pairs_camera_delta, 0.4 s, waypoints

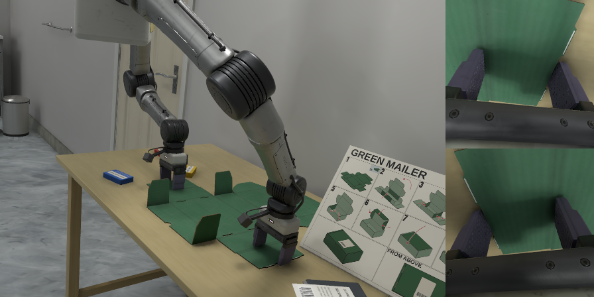R 123 251 1114, -16 93 32, -62 -35 71, 81. L -169 110 1489, -7 97 21, -55 -22 80, 81. Base. Camera 542, 11 -96 -27

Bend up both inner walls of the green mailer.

R: position x=-4 y=-5 z=+3 rotation rx=+0.6 ry=-0.2 rz=+0.3 grip=-1 | L: position x=+4 y=+0 z=-4 rotation rx=-1.1 ry=+0.2 rz=-1.3 grip=-2 | base forward=+0 left=+0 turn_left=+0.0
